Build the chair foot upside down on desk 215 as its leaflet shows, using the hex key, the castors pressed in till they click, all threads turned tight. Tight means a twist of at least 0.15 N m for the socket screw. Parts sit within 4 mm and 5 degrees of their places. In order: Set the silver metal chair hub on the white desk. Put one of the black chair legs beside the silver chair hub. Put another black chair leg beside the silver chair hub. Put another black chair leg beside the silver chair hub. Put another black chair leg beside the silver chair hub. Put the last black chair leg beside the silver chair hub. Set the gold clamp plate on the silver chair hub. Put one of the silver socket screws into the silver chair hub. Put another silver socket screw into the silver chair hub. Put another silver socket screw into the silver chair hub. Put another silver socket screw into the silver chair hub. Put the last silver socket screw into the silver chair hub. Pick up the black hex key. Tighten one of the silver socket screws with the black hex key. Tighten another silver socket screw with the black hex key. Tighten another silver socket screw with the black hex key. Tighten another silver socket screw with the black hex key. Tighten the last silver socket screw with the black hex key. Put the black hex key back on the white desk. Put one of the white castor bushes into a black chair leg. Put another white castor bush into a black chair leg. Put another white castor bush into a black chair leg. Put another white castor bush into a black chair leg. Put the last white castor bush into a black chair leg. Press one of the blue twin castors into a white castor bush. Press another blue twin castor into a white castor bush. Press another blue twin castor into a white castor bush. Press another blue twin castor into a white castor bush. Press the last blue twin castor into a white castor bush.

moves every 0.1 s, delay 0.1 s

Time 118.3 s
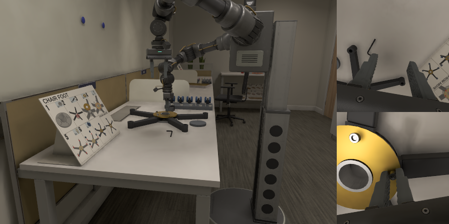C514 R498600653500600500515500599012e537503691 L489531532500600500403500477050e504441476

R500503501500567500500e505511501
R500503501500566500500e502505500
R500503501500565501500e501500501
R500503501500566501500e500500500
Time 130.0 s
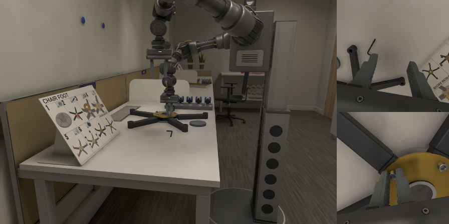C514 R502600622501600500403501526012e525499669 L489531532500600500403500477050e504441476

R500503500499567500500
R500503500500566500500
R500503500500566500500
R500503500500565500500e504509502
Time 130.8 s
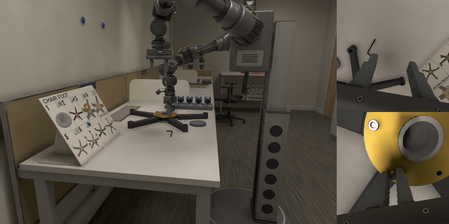C514 R502600622500600499538501593012e528507672 L489531532500600500403500477050e504441476

R500503500500566500500e501503499
R499503500500566500500e500502498
R499503500500566501500e499500498
R499503500500565501500e500501499
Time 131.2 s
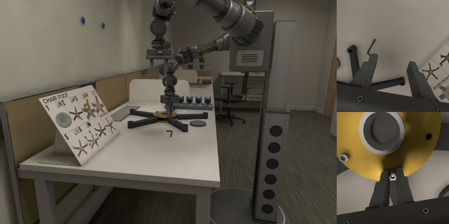C514 R502600622499600500595501532012e528507671 L489531532500600500403500477050e504441476

R499503500500566501500e499499498
R499503500499566500500e500501499
R499503500499566500500e499499498
R500503500499566500500e500500500
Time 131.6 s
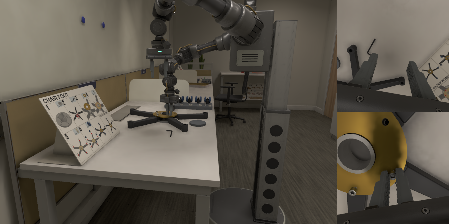C514 R502600622499600501587501451012e527506670 L489531532500600500403500477050e504441476

R500503500500565500500e500500499
R500503500500556500500
R500503500500545500518
R500503500500528500500
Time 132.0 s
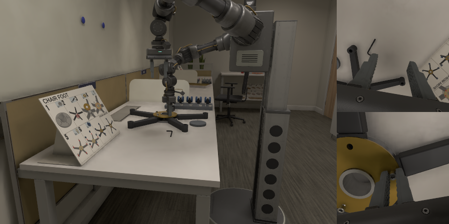C514 R502600622500600501524501403012e527506670 L489531532500600500403500477050e504441476

hold
R499502500
hold
hold
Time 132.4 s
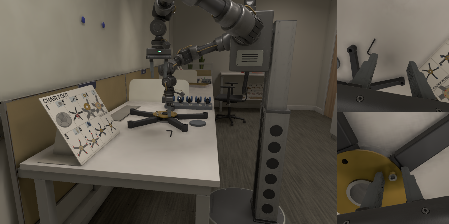C514 R502601622501600501500501400030e528508670 L489531532500600500403500477050e504441476

hold
R500494500
R500489501e498490504
R499484503500499500500e496482505
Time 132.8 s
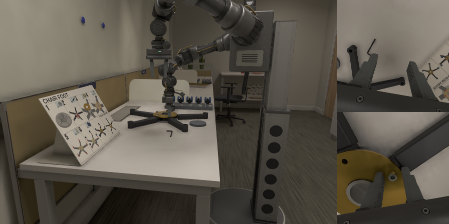C514 R502600622500600501500501400030e528508670 L489531532500600500403500477050e504441476

R498483510500497500500e496476509
R495483530500489500500e502474523
R492484553500481500500e511475540
R492488570499475500500e517478548
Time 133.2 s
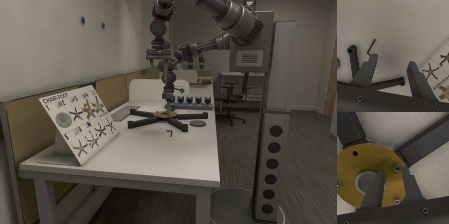C514 R501594626500600501506501400030e527500674 L489531531500600500403500477050e504441476

R495493577499471499500
R502498577500469499500
R509499576500467500500
R518499574500466500500
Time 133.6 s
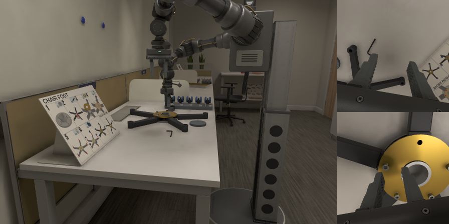C514 R499591653500600500540500408030e535493692 L489531532500600500403500477050e504441476

R526500571500465500500
R536501566500464500500
R544500562500463500500
R553500555500464500500
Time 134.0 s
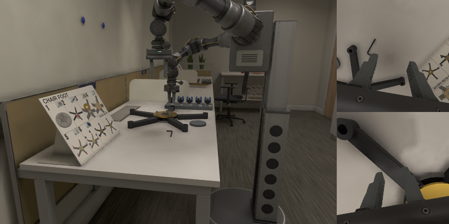C514 R508591680500600500576500435030e550489710 L489531532500600500403500477050e504441476

R559500548500466500500
R565500540500467500500e559490534
R568500534500469500500e565493531
R571500528500470500500
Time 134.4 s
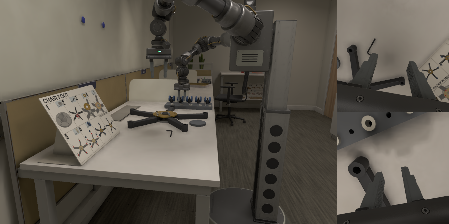C514 R529591699500600500597500475030e571485725 L489531532500600500403500477050e504441476

R573501523500472499500
R571501518500475499500e573503516
R566503513500478500500
R553505509500483500500
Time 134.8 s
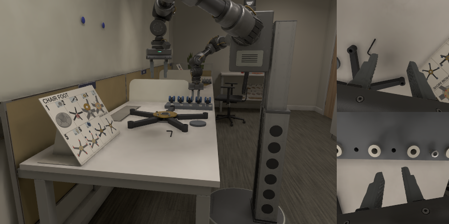C514 R556591708500600500599500512030e598484734 L489531532500600500403500477050e504441476

R538506506500487500500
R521505503
hold
hold
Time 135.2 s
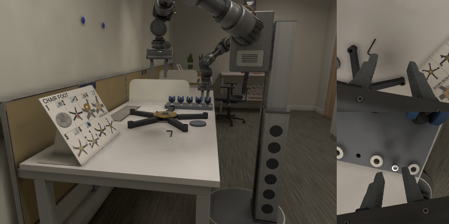C514 R573593711500600500595500530030e615485735 L489531532500600500403500477050e504441476

hold
hold
R500507500
R500514501
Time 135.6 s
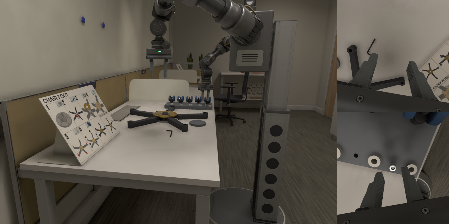C514 R573593711500600500595500530030e615485735 L489531532500600500403500477050e504441476

R500518501
R499515500500499500500
R500510500
R500506500
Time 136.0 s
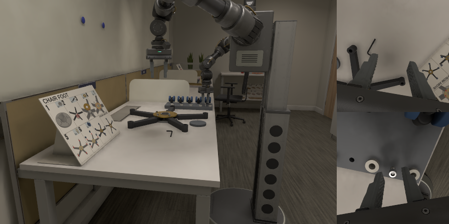C514 R573599711500600500595500530030e612487735 L489531532500600500403500477050e504441476

hold
hold
hold
R500500500500500500470
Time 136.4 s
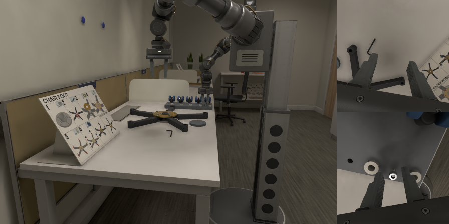C514 R573600711500600500595500531030e611488735 L489531532500600500403500477050e504441476

hold
hold
hold
hold
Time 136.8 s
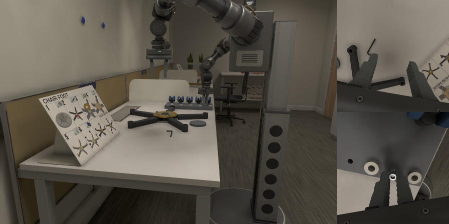C514 R573600711500600500595500531012e611488735 L489531532500600500403500477050e504441476

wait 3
R501485500
R500471499
R494465496500495500500
R488471492500487500500
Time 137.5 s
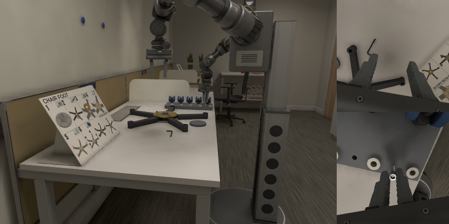C514 R573594711500600500595500531012e614486735 L489531532500600500403500477050e504441476

R474480485500472500500
R463486478500460500500
R457492472500452499500
R458495471501451499500
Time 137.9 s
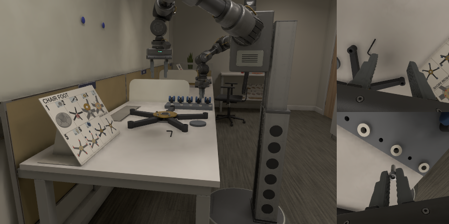C514 R563586705500600500576500565012e608484735 L489531532500600500403500477050e504441476

R459498469500450500500
R461499469500451501500
R463500468500451501500
R464500468500450500500e450500482
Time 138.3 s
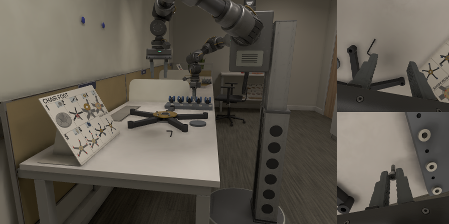C514 R547586694500600500522500598012e587486731 L489531532500600500403500477050e504441476

R466500466500451500500e451499479
R467499466500451500500e453498477
R469499464500450500500e456499476
R471499464500450500500e457499473
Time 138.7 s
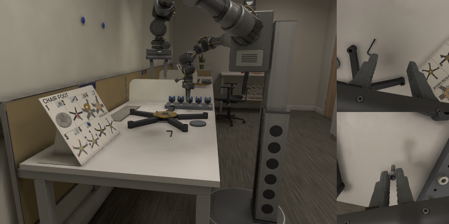C514 R534586681500600500458500591012e569486724 L489531532500600500403500477050e504441476

R473499463500451500500e459499471
R474500462500451501500e462497471
R475500460499450500500
R477500460500450500500
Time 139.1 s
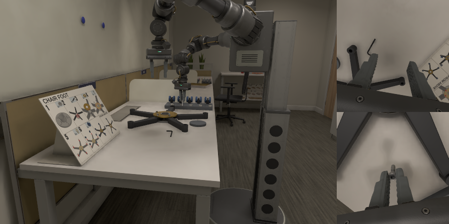C514 R524586667500600500412500547012e553485713 L489531532500600500403500477050e504441476

R479500460500451500500
R481500459500450501500
R483501458500451500500
R484502459500453500500
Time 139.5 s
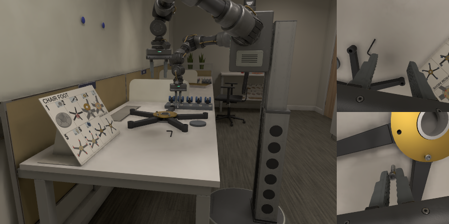C514 R516586652500600500401500483012e540485700 L489531532500600500403500477050e504441476

R488504465500461500500
R492505474500471500500
R496504486500484500500
hold
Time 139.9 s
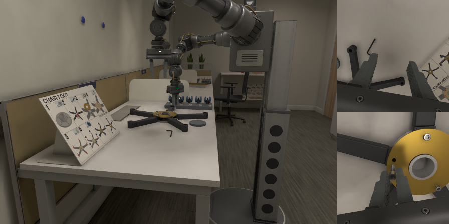C514 R512587639500600500420500440012e531485688 L489531531500600500403500477050e504441476

hold
hold
hold
R500504500500496500500
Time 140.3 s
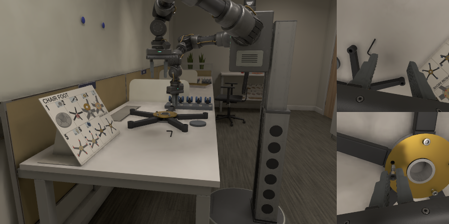C514 R511588639500600500422500438012e530485686 L489531532500600500403500477050e504441476

R501507500501492500500
R501510501501490499500
R501509501501490499500
R500510500
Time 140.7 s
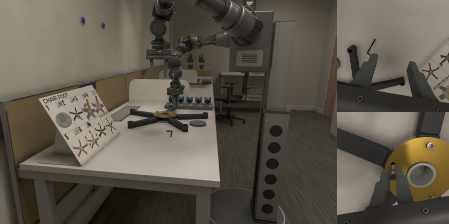C514 R512590639501600501428501431012e530486685 L489531532500600500403500477050e504441476

R500512500
R500518500e498509494
R501522500e499514494
R500519500
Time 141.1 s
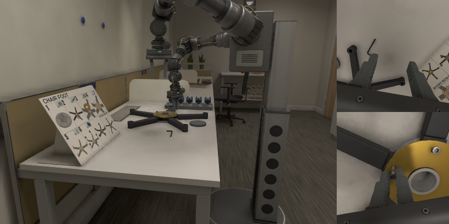C514 R512596639501600501431502428012e529489684 L489531532500600500403500477050e504441476

R500512500
hold
hold
hold
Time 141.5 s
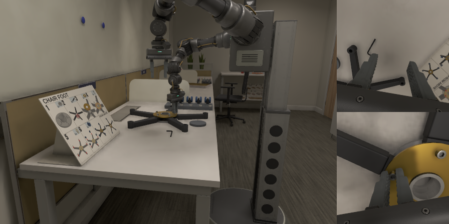C514 R512600639501600501431502428012e529492683 L489531532500600500403500477050e504441476

hold
R500502500500511500500
R500502500500525500500
R500502500500543500500
R500502500500556500500
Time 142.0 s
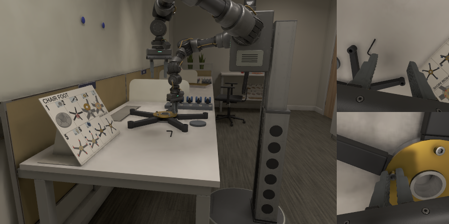C514 R512600639501600501422502437012e530493683 L489531532500600500403500477050e504441476

R500502500500563500500
R500502500500565500500
R500502500500566500500
R500502500500566500500
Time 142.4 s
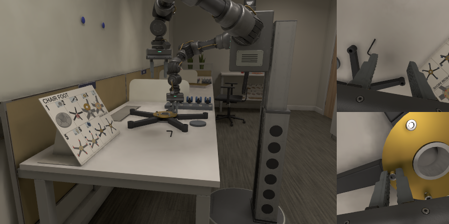C514 R512600639502600500400502508012e532498686 L489531532500600500403500477050e504441476

R500502500500566500500
R500502500500565500500e507512506
R500502500500566500500
R500502500500566500500
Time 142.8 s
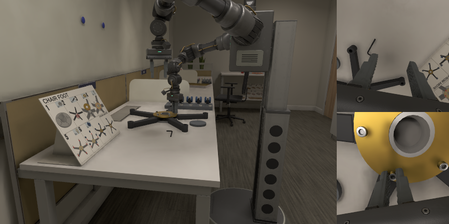C514 R511600639501600499440502580012e535504688 L489531532500600500403500477050e504441476

R500502500500566500500e505509503
R500502500500566500500e502503501
R500502500500565500500
R500502500500566500500e501501501
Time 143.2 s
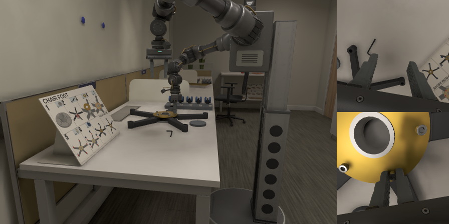C514 R511600639500600498521502598012e537506689 L489531532500600500403500477050e504441476

R500502500500566500500
R500502500500566500500e499498500
R500502500500565500500e499499499
R500502500500565500500e499499499
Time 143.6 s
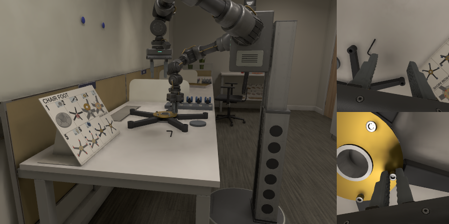C514 R511600639499600499587502549012e537507690 L489531532500600500403500477050e504441476

R500502500500566500500e499500498
R500502500500566500500e498500497
R500502500500566500500e497497497
R500502500500566500500e497499496
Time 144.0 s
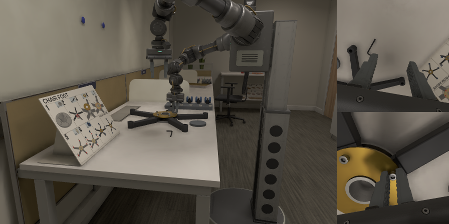C514 R512600639498600500595502467012e537506689 L489531532500600500403500477050e504441476

R500502500500566500500e497498496
R500502500500564500500
R500502500500556501500e501506498
R500502500500545501500
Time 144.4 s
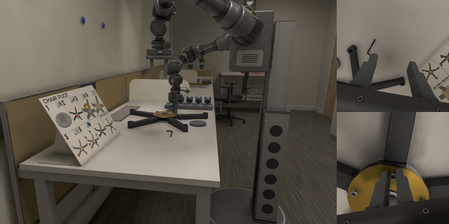C514 R512600639499600501539502408012e536506688 L489531532500600500403500477050e504441476

R500502500500527500500
R500502500500513500500
hold
hold
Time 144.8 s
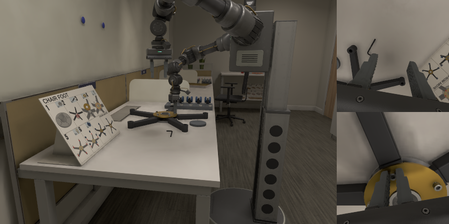C514 R512600639500600502498502400012e536508688 L489531532500600500403500477050e504441476

hold
R500502500500500500518
hold
hold
hold
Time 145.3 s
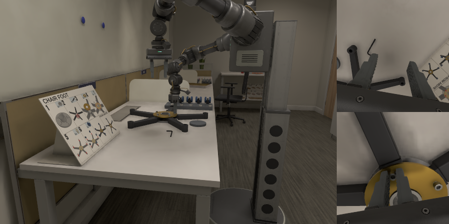C514 R512600639500600502497502400019e536508688 L489531532500600500403500477050e504441476

hold
hold
R500497500 L502510504500501500480
R500492500e497490501 L506527511500504500500
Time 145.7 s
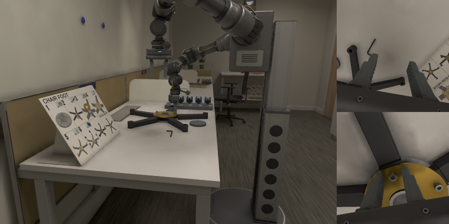C514 R512600639500600502497502400030e536508688 L489531532500600500403500477050e504441476

R500487501500499500500e496484503 L510547518500506500500
R500485502500498500500e495480503 L513561523500508500500
R502477507500492500500e495470506 L514569526500509500500
R505462514500481499500e498456514 L515572528500510500500
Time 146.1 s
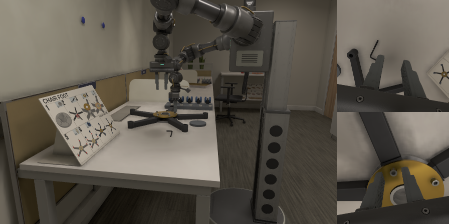C514 R512596640499600502499502400030e535503688 L493549538500600500401500485030e497450483

R507449520500469499500e503445521 L515571528501509500500
R509443524500459499500e507438522 L517572528501509501500
R510441526500459499500e513439523 L516572528501510501500
R511440527500466498500e519444524 L516572528500510501500
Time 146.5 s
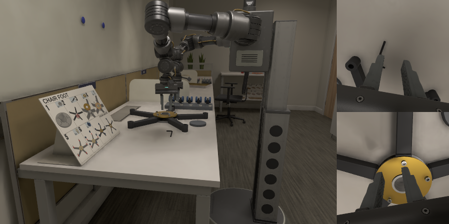C514 R514577647499600502539502408030e536485695 L499576549500600500400500497030e489470498

R510437528499477499500e526441525 L514568526500509500500
R510436528499488499500e530442523 L513561524500508500500
R510436528e534445522 L509542517501506501500
R511437528e536446517 L505523509
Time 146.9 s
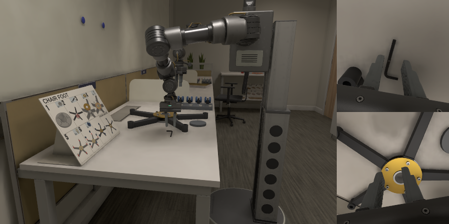C514 R518554657499600500562501422030e545463704 L504601558501600499400501509030e488491512

R510441526e536453514
R508450521500500499500e532462511
R506466514e523474506
R503483508
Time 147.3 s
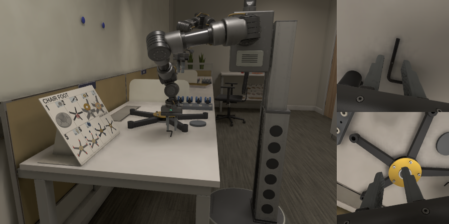C514 R522533666499600500563500422030e558445710 L505604560500600500401500510030e489496515

hold
hold
hold
L500507499
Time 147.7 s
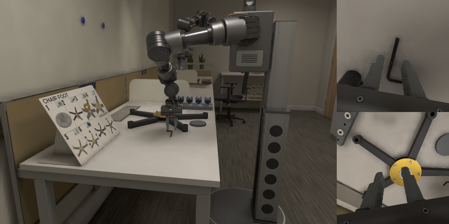C514 R522531668500600500562500422030e561441710 L504604560500600500401500510030e489496515

L499514499e503514498
L500517499e504519496
L500513499e504517494
L500509499e503512497
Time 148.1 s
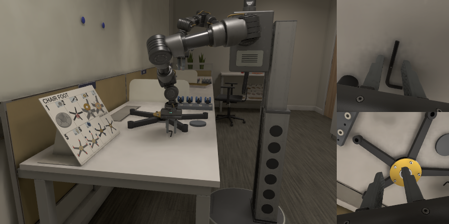C514 R522531668500600500562500422030e561441710 L504609560500600500401500510030e490500514

R500499500 L500505500e502507499
hold
hold
hold
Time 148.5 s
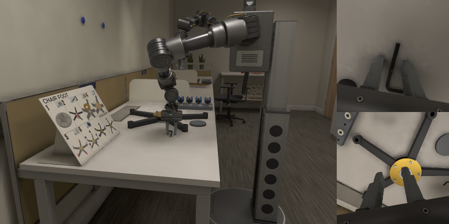C514 R522531668500600500562500422030e561441710 L504611560500600500401500510030e491503513

L500500500500500500470
hold
hold
hold
hold
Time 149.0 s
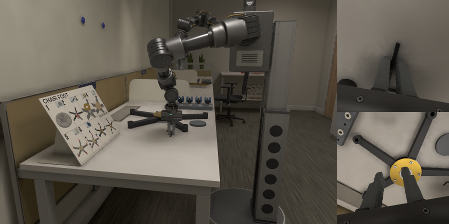C514 R522531668500600500562500422030e561441710 L504611560500600500401500510007e491503513

hold
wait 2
R497504487496488502500 L500496500
R494509474492475503500 L500492500
R492514462488463506500 L500487503502500499500
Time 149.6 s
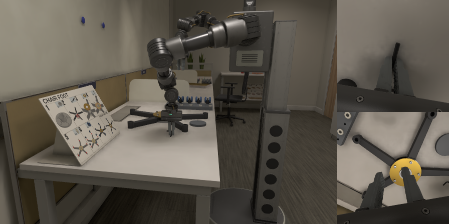C514 R522531667499600499565500424030e561442710 L504610560500600500401500510006e491503513

R491515457487458508500e491517501 L500482507505500498500
R491516454486456511500e491518501 L500468519514502497500
R491515453487456513500 L502455530523504495500
R491515453487456516500 L503444540530505494500
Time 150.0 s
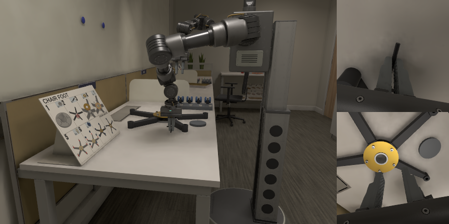C514 R518537651495598482594498467030e557448710 L504603563502600507401501511006e490499509

R490514453488456518500 L503441544533506494500e506486450
R490515453488458520500 L502440545534506494500e509494454
R490515454488459522500 L501442543534505495500e511501460
R490515454489460524500 L501452535528504496500e510506469
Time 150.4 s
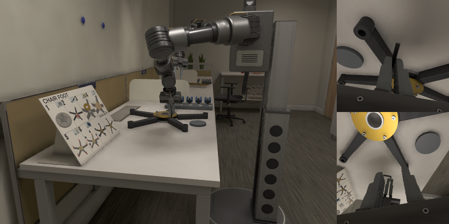C514 R515542633491592462596519522030e552457710 L505582578511589545402502519006e491493492

R490513454490461526500 L501464525521503498500e507504480
R490514454490462529500 L501479514513502498500
R491514455490463530500
R491513459491468529500
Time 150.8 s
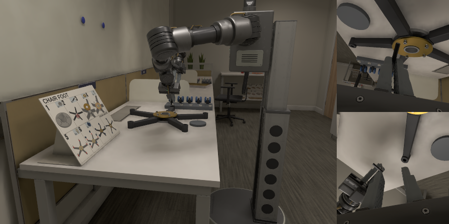C514 R511548616486582444562551560030e546468707 L506567588516572568403500523006e494494483

R493510465493473526500e489526491
R495506478496484517500 L500500500
R498503490498493508500
hold
